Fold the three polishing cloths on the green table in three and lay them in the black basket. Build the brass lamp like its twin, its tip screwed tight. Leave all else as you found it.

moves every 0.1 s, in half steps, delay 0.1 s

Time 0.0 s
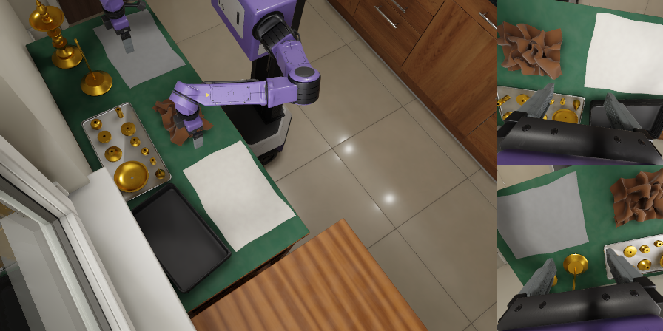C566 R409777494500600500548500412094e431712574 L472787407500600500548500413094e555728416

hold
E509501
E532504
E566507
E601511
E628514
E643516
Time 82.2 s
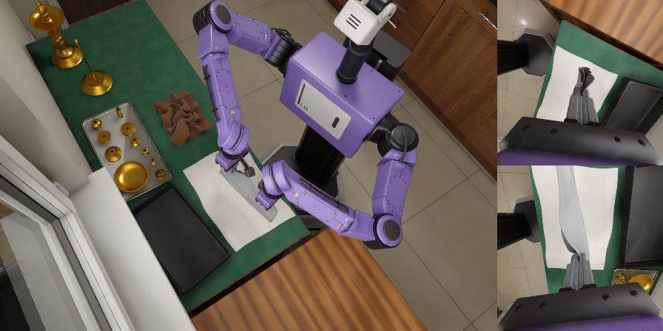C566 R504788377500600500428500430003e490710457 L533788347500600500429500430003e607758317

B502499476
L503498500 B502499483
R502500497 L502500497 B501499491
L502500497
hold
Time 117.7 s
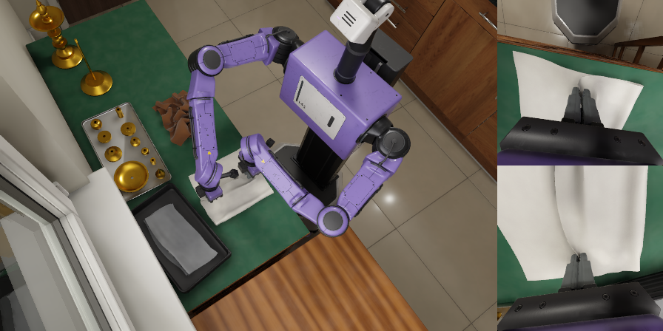C566 R487832367500600498554498416004e484739442 L523832389500600498553499415008e580777329

hold
hold
hold
R498508503
hold
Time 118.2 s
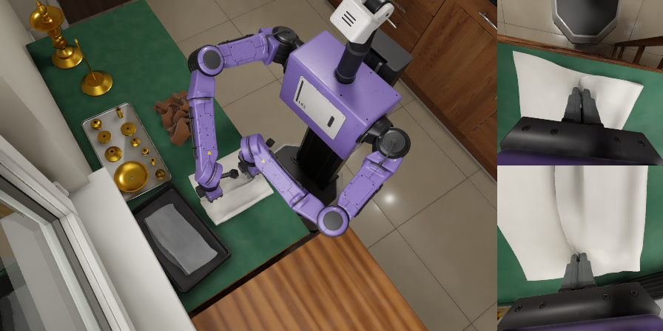C566 R487832367500600498554498416004e484739442 L523832389500600498553499415008e580777329

R498510503
hold
hold
hold
hold
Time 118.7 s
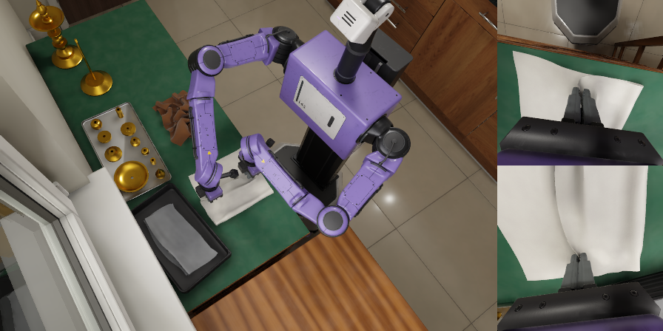C566 R487832367500600498554498416004e484739442 L523832389500600498553499415008e580777329

hold
hold
R498508503
hold
hold
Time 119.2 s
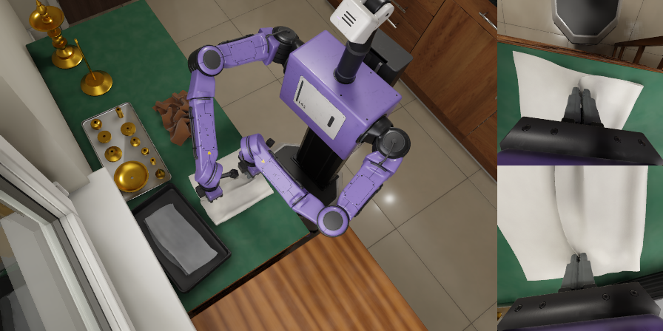C566 R487832367500600498554498416004e484739442 L523832389500600498553499415008e580777329

R498502499500500500500 L498500499500500500500
hold
hold
hold
hold
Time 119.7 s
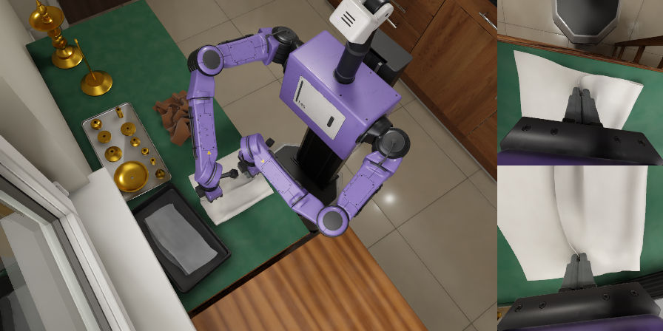C566 R487832367501600498554498416004e484739442 L522831389500600498553499415006e580777329

R500500500500500500495 L500500500
hold
L500500500500500500490
L500502500
R500500500 L500500500
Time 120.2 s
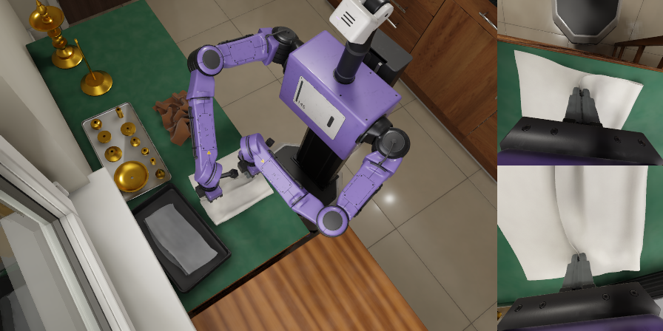C566 R487832367501600498554498416002e484739443 L522831389500600498553499415006e580777329

hold
hold
hold
R499504502500500500510 L502510501501500498510
R498508503503500499508 L503514502501500498507
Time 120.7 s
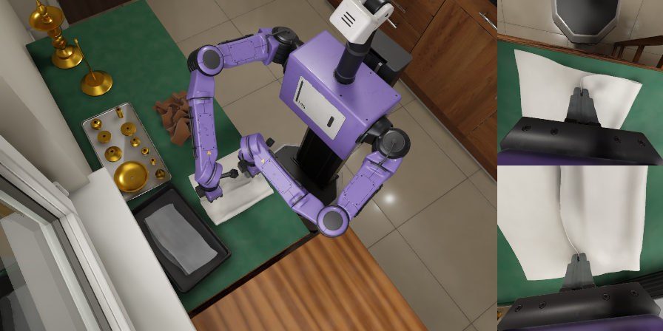C566 R487832367501600498554498416002e484739442 L522831389500600498553498416003e580776329

L502514501
L500504500500500500504
R499506502502500501504
R499506502502500501508 L500502500500500500505
hold
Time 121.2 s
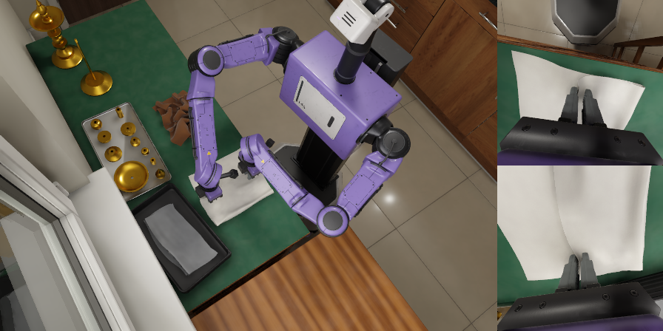C566 R487832367501600499553499416014e484739442 L523832389501600498553498415014e580777329

R500504500501500498505 L501502498503500499505
hold
R498504499501500498507 L501502498501500498506
hold
R501504498500500500507 L501502498500500500507
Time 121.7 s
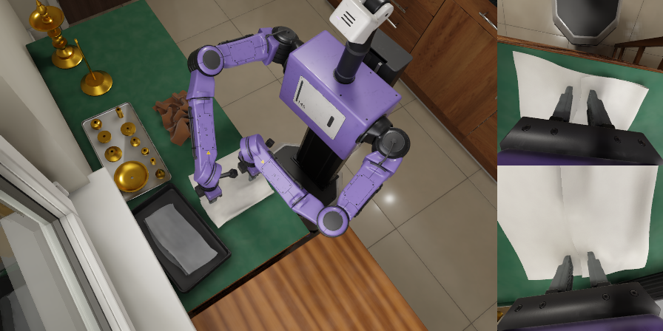C566 R487832367501600499553499415029e484739442 L523832390501600499553499415029e580777329

hold
R501504498500500500507 L499502497500500500507
hold
R502504497503500499509 L501502496500500500509
L501500496
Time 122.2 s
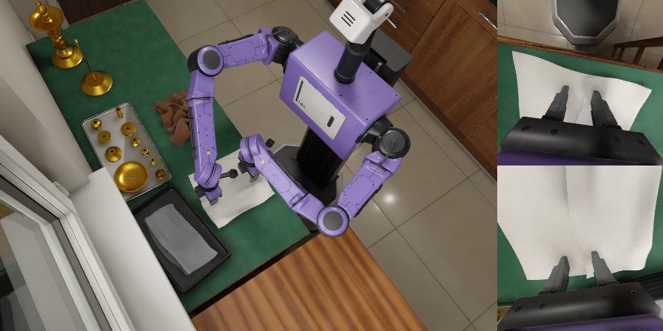C566 R487832367501600499553499415043e484739442 L523832389501600499553499415043e580777329

R502502497500500500509 L502498494500498500509
R502500497
R502498497500498500504 L502496497500500500503
R502498497 L501496498
hold
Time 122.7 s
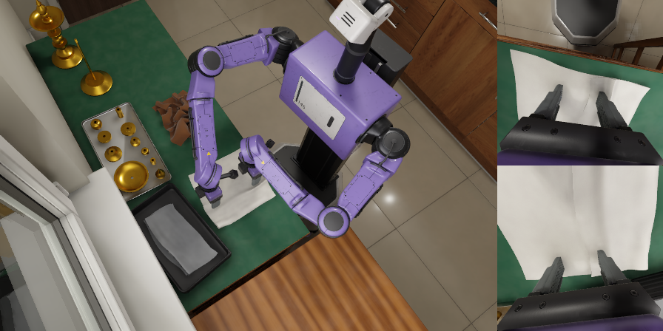C566 R487832366501600499554499416064e484739442 L523832389501600499554499416064e581776329

L501500498
R500502500 L500502500
hold
hold
hold
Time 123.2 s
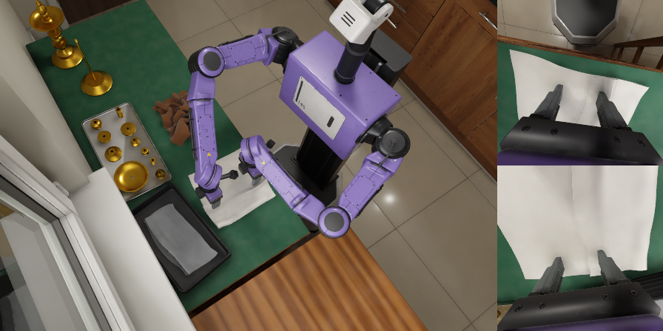C566 R487832366501600500554499416064e484739441 L523832388501600499553499416064e581776328

hold
R500504500 L500504500
R500508500 L500508500
R500512500 L500510500
R500514500 L500512500
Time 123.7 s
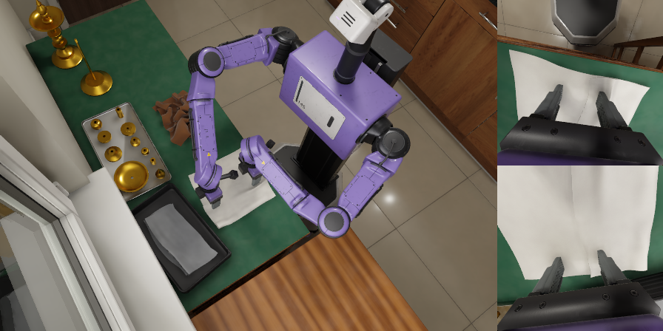C566 R487832366501600500554499416064e484739441 L523832388501600499553499416064e581776329

hold
L500510500
R500512500
hold
hold
